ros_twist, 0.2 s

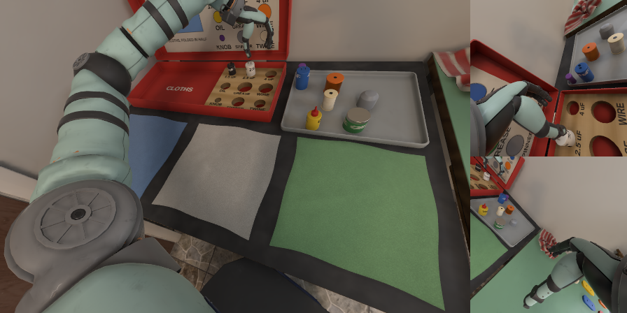R 477 -203 272, 0 0 -100, 96 29 0, 81, tips 13 -10 103, 18 89 104, 3 90 105. L 663 360 106, 0 0 -100, -90 43 0, 50, tips 12 -8 105, 18 -70 105, 4 -70 105. Base. Head 38 42. Camera 227 52 383, 33 46 -83, 58 -79 -20

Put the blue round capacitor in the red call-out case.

right_twist: {linear: {x: 0.000, y: -0.002, z: 0.000}, angular: {x: 0.00, y: 0.00, z: 0.00}}
right_gripper: {position: 0.081}
right_thumb: {thumb_x: 0.000, thumb_y: 0.000, thumb_z: 0.000}
right_index: {index_x: 0.000, index_y: 0.000, index_z: 0.000}
right_middle: {middle_x: 0.000, middle_y: 0.000, middle_z: 0.000}
left_twist: {linear: {x: 0.020, y: -0.166, z: 0.005}, angular: {x: 0.00, y: 0.00, z: 0.00}}
left_gripper: {position: 0.049}
left_thumb: {thumb_x: 0.000, thumb_y: 0.000, thumb_z: 0.000}
left_index: {index_x: 0.000, index_y: 0.000, index_z: 0.000}
left_middle: {middle_x: 0.000, middle_y: 0.000, middle_z: 0.000}
cmd_vel: {linear: {x: 0.000, y: 0.000}, angular: {z: 0.00}}
head: {pan: 0.00, tilt: 0.00}
